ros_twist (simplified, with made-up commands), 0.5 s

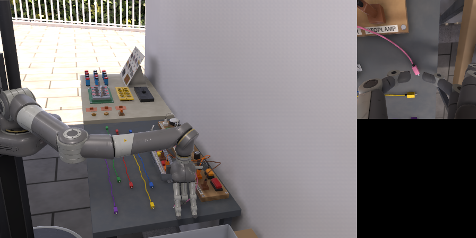R 758 -25 50, 0 0 -100, 35 -94 0, 24, tips 0 -25 158, 30 123 159, 0 23 160, -30 123 158. Base. Camera 910 -1108 863, -15 91 -39, 98 19 6

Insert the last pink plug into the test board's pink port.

twist: {linear: {x: -0.004, y: 0.003, z: -0.021}, angular: {x: 0.00, y: 0.00, z: 0.32}}
gripper: {position: 0.024}
thumb: {thumb_x: 0.000, thumb_y: 0.000, thumb_z: 0.000}
index: {index_x: 0.000, index_y: 0.000, index_z: 0.000}
middle: {middle_x: 0.000, middle_y: 0.000, middle_z: 0.000}
ring: {ring_x: 0.000, ring_y: 0.000, ring_z: 0.000}
cmd_vel: {linear: {x: 0.000, y: 0.000}, angular: {z: 0.000}}
